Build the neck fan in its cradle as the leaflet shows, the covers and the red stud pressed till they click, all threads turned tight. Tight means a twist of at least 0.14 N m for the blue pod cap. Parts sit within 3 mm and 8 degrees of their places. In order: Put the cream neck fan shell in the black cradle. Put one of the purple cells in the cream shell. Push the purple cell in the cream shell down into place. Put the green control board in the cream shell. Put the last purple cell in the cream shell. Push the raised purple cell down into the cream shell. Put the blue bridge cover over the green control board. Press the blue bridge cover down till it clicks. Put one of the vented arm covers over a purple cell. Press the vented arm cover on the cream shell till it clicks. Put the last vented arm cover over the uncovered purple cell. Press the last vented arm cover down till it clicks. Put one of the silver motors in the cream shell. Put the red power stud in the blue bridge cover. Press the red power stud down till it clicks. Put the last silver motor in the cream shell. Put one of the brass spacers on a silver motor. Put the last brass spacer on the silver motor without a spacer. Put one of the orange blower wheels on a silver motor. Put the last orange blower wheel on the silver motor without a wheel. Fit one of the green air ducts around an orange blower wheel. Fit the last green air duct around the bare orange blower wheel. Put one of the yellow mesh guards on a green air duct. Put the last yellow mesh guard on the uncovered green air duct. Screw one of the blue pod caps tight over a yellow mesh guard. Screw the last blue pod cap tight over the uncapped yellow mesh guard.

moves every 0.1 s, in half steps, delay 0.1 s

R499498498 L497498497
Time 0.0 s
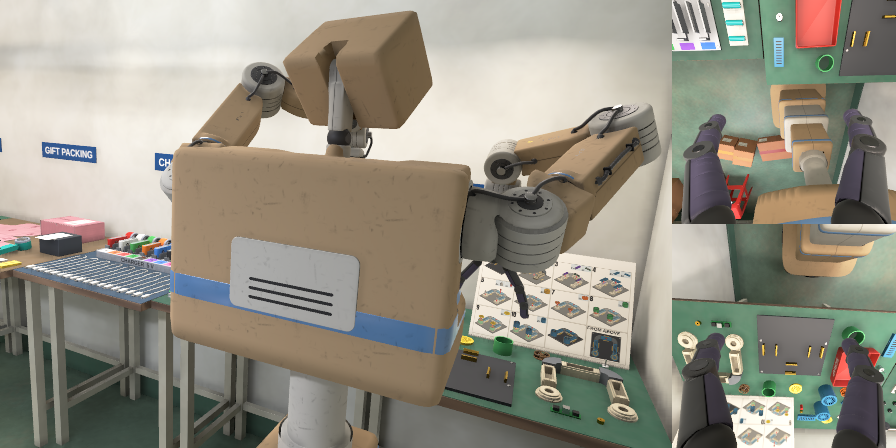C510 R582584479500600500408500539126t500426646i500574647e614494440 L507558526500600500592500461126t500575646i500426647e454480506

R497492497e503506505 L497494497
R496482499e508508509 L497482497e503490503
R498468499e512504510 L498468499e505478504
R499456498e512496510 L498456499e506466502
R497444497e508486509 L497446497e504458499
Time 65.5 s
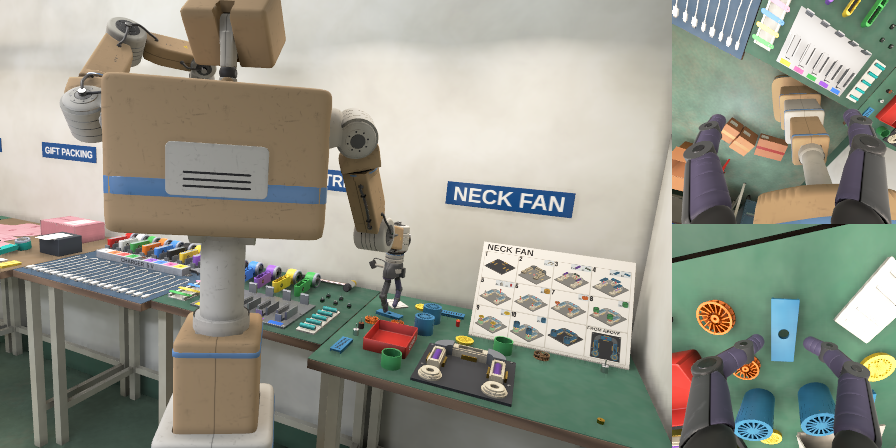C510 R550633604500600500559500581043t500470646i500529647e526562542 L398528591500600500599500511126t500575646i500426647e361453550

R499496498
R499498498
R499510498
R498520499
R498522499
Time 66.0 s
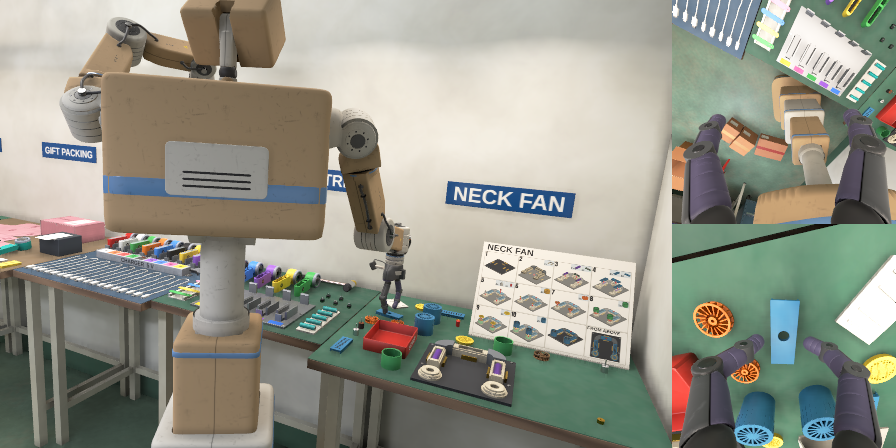C510 R550636604500600500560500580043t500470646i500529647e526562542 L398528591500600500599500511126t500575646i500426647e361453550

R499516498
R499506498
R497500497
hold
Rt500505500i500495500
hold
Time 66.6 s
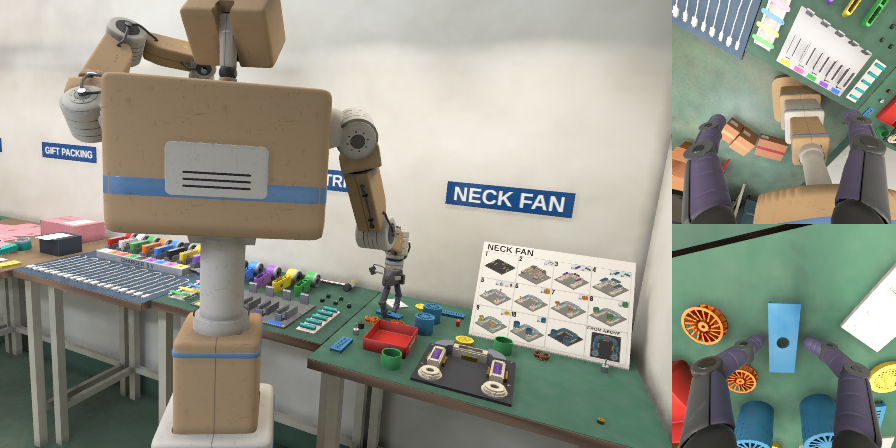C510 R550639604500600500560500580043t500470646i500529646e527561543 L398528591500600500599500511126t500575646i500426647e361453550

Rt500505500
R499498498t500505500i500495500
Rt500505500i500495500
Rt500503500i500499500
Rt500506498i500493498
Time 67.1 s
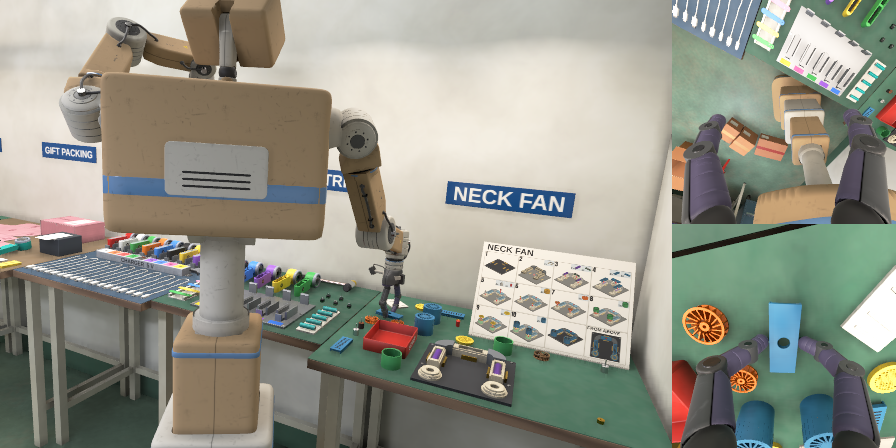C510 R550639604500600500559500580031t500475646i500523646e527561543 L398528591500600500599500511126t500575646i500426647e361453550

Rt500511496i500486495
Rt500514495i500481493
hold
hold
R499484498
R499466498
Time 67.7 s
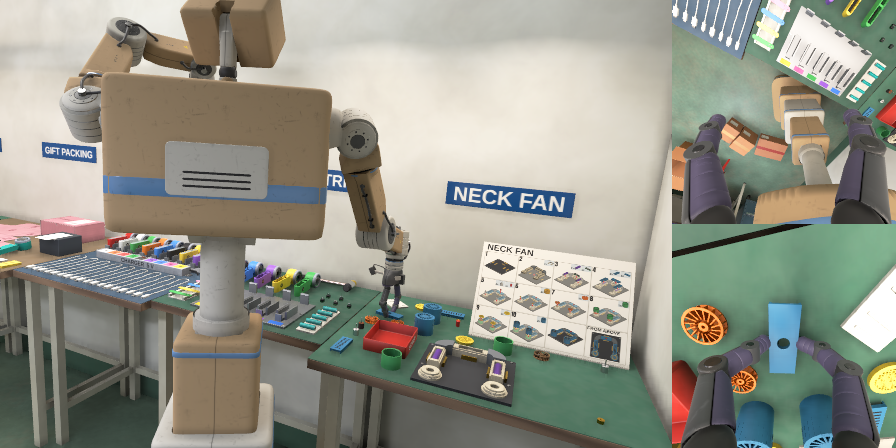C510 R550639604500600500560500580027t500478645i500521646e527561543 L398528591500600500599500511126t500575646i500426647e361453550

R500446494500498500500
R507430483500496500500
R525434455500494500500
R544448427500494500500
R557470410498492499500
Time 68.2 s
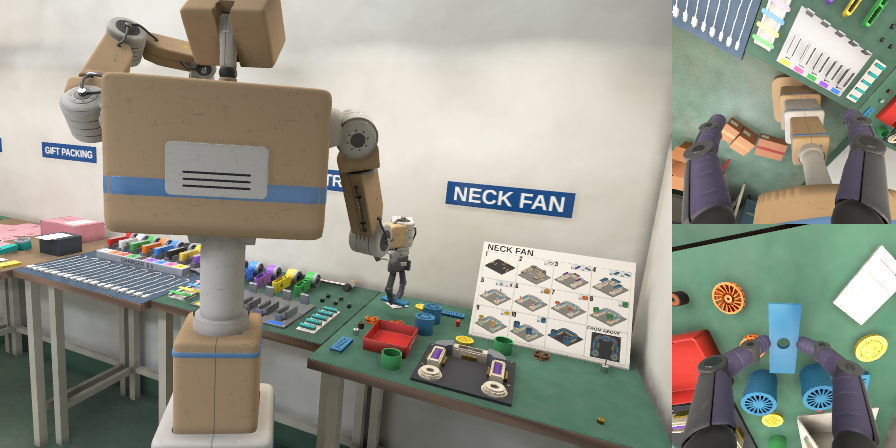C510 R554625598500600501557499582027t500478645i500521646e523564539 L398528591500600500599500511126t500575646i500426647e361453550

R563488403498492499500
R561496403498492499500
R560498405498490499500e506504479
R560498407498490499500
R563496403500492500500
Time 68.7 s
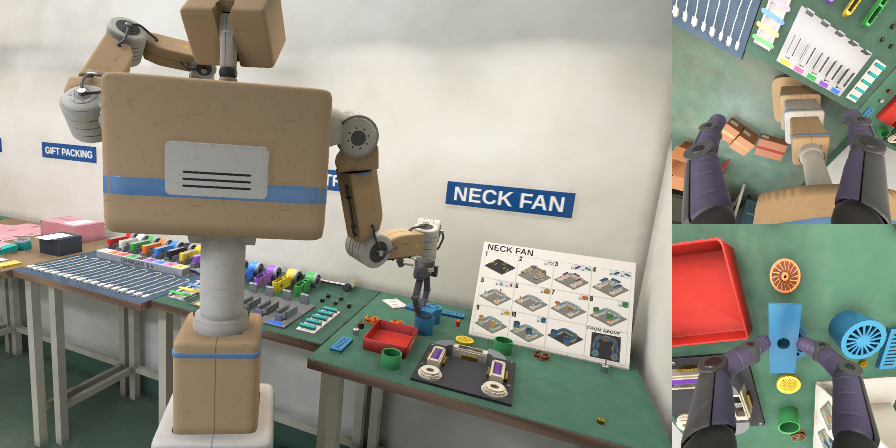C510 R570623573500600501550499586027t500478645i500521646e521568530 L398528591500600500599500511126t500575646i500426647e361453550

R560496405500492500500
R561496403498492499500
R561496403498492499500
R563498402498492499500
R560502407499492498500
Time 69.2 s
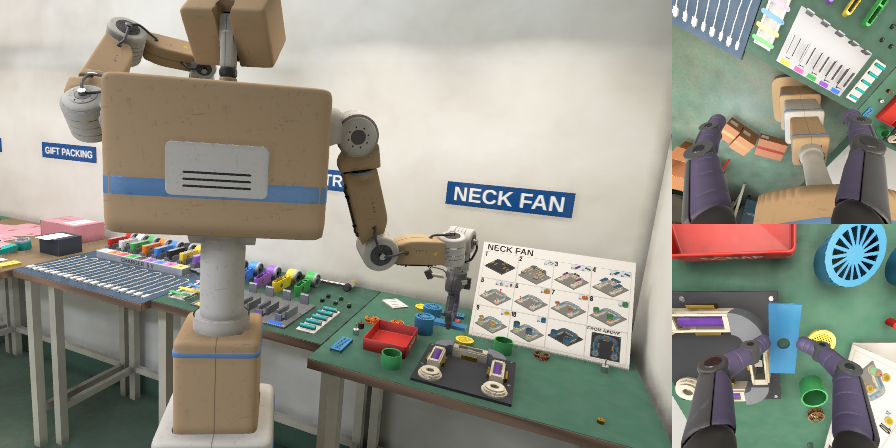C510 R587623548499600501544499590027t500478645i500521646e526568525 L398528591500600500599500511126t500575646i500426647e361453550

R550510421499492498500
R531522450
R510532480
R499522496
hold
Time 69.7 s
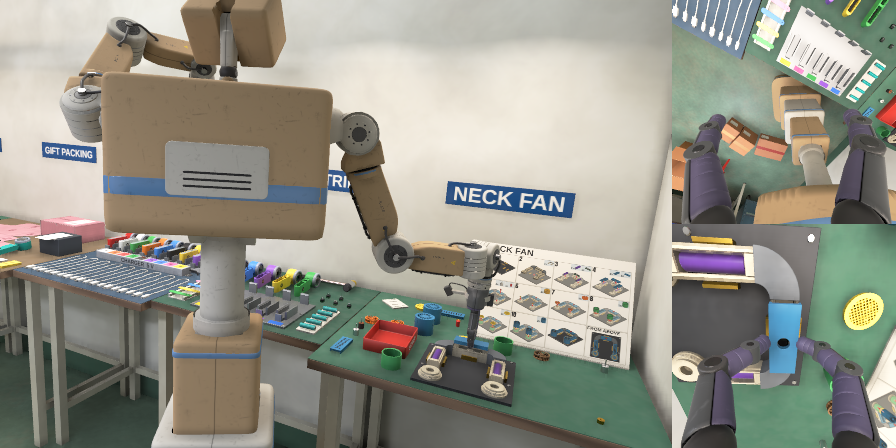C510 R596629534500600500540500592027t500478645i500521646e534567516 L398528591500600500599500511126t500575646i500426647e361453550

hold
hold
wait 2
R499500498
R499504498
R499508498
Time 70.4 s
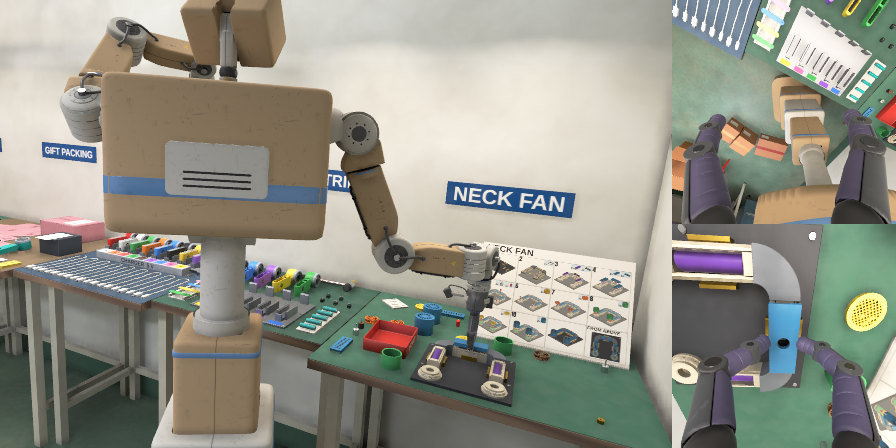C510 R596630534500600500540500592027t500478645i500521646e535567515 L398528591500600500599500511126t500575646i500426647e361453550

R499512498
R499508498
hold
hold
Rt500506498i500491497
Rt500501500i500499500
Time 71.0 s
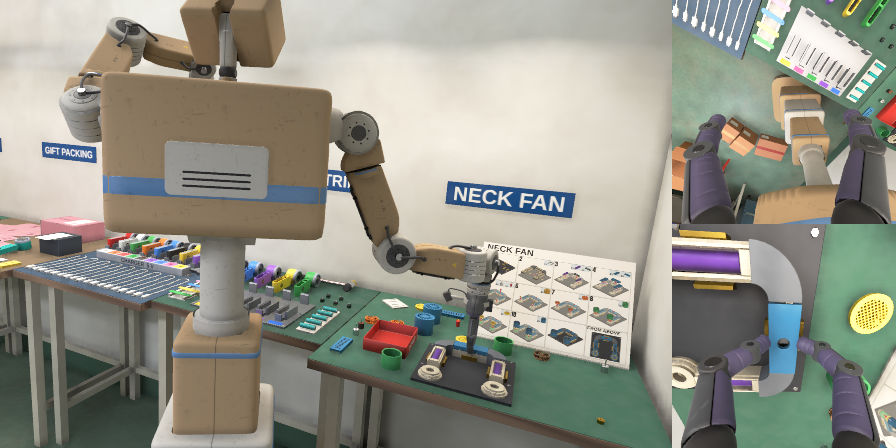C510 R596632534500600500540500592027t500478645i500521646e535566514 L398528591500600500599500511126t500575646i500426647e361453550

Rt500498500i500502500
Rt500497500i500503500
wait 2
R497490497500512500500i500502500
R497476497500534500500t500499501i500502501
R498472499500556500500i500502501
